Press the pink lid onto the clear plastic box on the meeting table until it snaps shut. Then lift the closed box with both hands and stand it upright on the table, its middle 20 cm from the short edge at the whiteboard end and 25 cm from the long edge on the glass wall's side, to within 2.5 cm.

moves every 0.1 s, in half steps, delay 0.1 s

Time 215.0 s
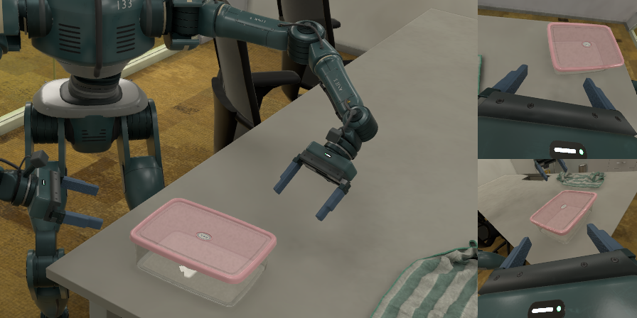C529 R447706553592534521522500402110e364701607 L547704568444564448432500573110e552652665

hold
hold
hold
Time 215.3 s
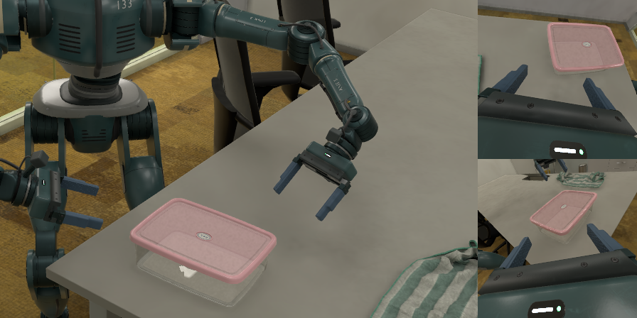C529 R447706553592534521522500402110e364701607 L547704568444564448432500573110e552652665

done
